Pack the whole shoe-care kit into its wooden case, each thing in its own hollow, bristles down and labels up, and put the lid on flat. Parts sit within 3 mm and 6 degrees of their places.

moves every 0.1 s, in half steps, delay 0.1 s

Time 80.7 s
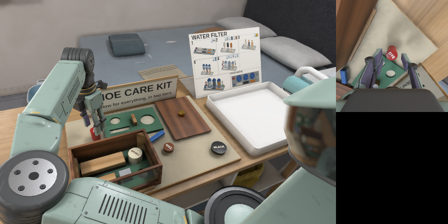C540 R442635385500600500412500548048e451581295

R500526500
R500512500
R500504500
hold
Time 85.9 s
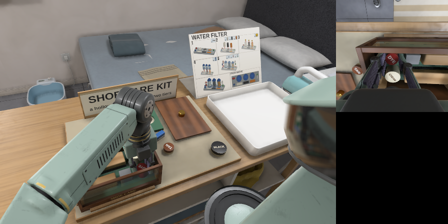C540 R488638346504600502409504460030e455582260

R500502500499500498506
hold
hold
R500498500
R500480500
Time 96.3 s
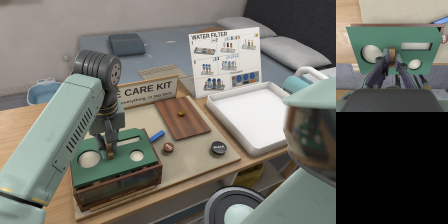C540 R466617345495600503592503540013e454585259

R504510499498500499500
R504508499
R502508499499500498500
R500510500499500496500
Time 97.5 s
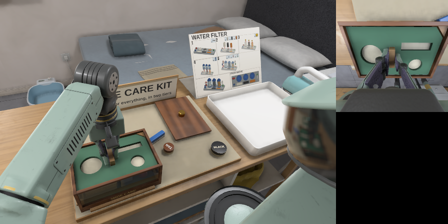C540 R466624345499600499592501540013e455584259

R500510500e501498498
R500510500
R500510500
R500510500
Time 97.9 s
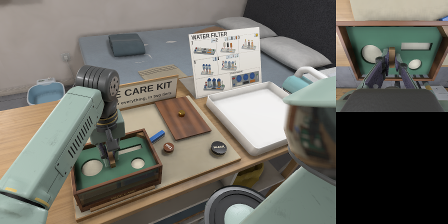C540 R466626345499600499592501540013e455584258

R500510500
R500512500
R500512500
R500508500
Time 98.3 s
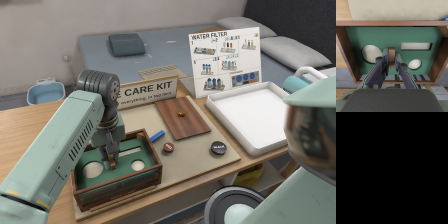C540 R466629345499600499592501540013e454586258

hold
hold
R500502500500500500540
hold
hold
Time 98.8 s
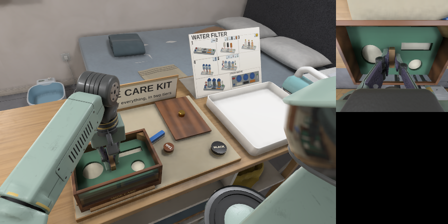C540 R466629345500600499592501540016e454586258

hold
hold
hold
hold
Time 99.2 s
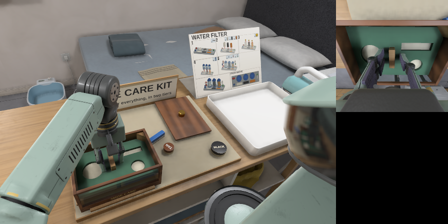C540 R466629345500600499592501540044e454586258

hold
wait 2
R500488500
R500468500
R510450505
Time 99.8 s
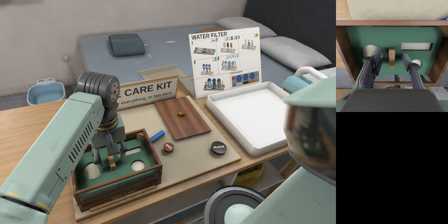C540 R466628345500600500592501540054e455585258

R523442514500498500500
R543448527500496500500e508454535
R563462540500494500500e508450550
R577474551500492500500e507452562
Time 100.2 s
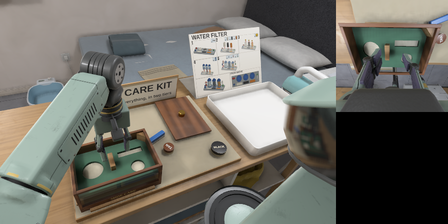C540 R472617349499600500591501542054e456576265

R582480555499492498500e497474576
R584486555499492498500e493488585
R584494555502492499500e491500592
R579508552502492499500e493508591
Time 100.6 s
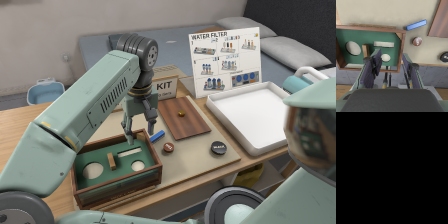C540 R488613360500600499589501547054e456572278

R574526549501494498500e497510584
R564552542499496498500e492530581
R549572532500496500500e487542564
R533582522e489538541
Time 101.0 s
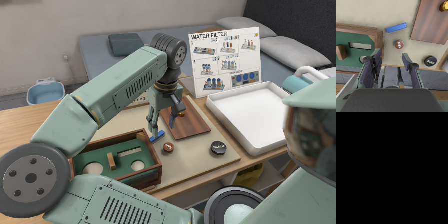C540 R505620371500600499586501551054e454577300

R520578511502498499500e491530519
R510564505e489524505
R503548503
R501528502
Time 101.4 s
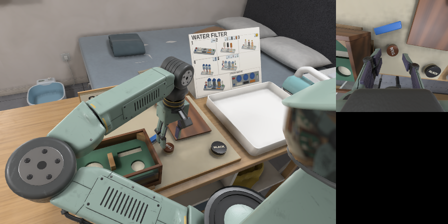C540 R509635373500600499585501552054e452582304

R500514500
hold
hold
hold
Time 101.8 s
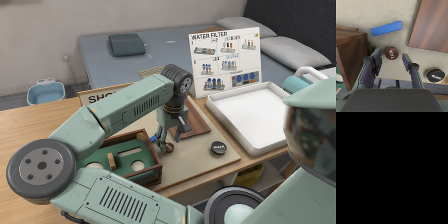C540 R509638373500600500585500552054e452583304

R498512499
R498524499502500499500
R500528500
R500524500
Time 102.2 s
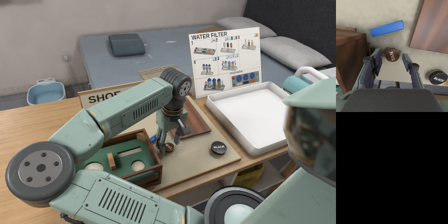C540 R508641373500600500585500552054e451584303

R500514500
hold
R500500500
hold
R500500500500500500475
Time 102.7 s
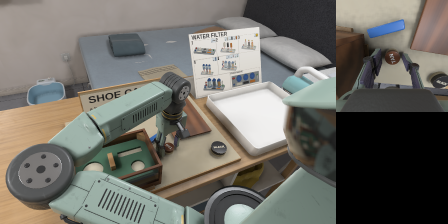C540 R509644373500600500585500552054e451586303

hold
hold
hold
hold
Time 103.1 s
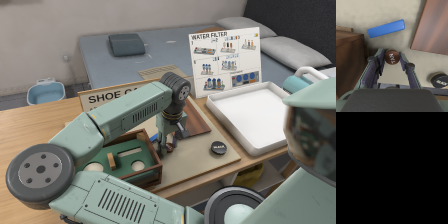C540 R509644373500600500585500552037e451586303

hold
hold
hold
R500496500500500500504
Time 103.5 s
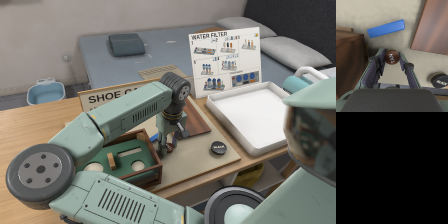C540 R509644373500600500585500552036e451586303

R500474500
R498448499
R494420493
R487404485
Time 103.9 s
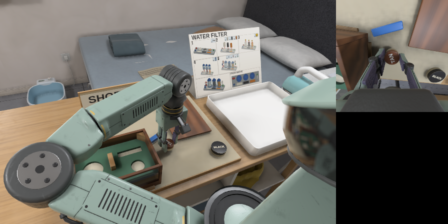C540 R508634373500600501585499552036e452582302

R477398471
R465410456
R449432440e498492426
R437458426e493510410
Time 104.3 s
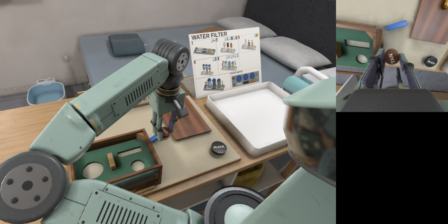C540 R502616366500600501585499552036e453578295

R431488420e491530403
R432512422e499528396
R444538437e507518402
R462554455e507522429
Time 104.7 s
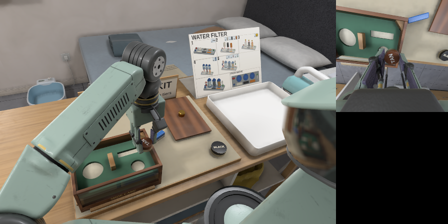C540 R489615350500600501585499552036e452582275

R481554476
R491542490
R497524497
hold
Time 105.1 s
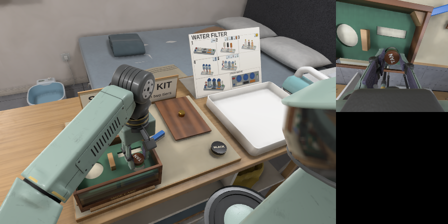C540 R485625345500600500585500552036e452588264

R500502500
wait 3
R500502500
R502506499
R502508499
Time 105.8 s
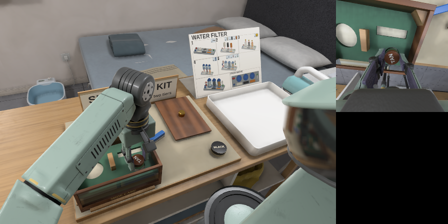C540 R485626345500600500585500552036e452588264

R500508500e506488492
R500510500e509482489
R499512498e509484489
R499512498e507488490
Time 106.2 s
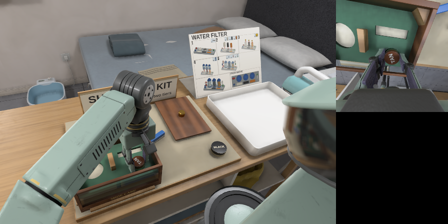C540 R485628345500600500585500552036e453586263

Re505492495
hold
hold
R501502502500500500528
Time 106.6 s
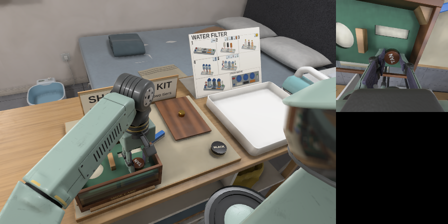C540 R485629345500600500585500552036e454585262

hold
R500500500
hold
hold
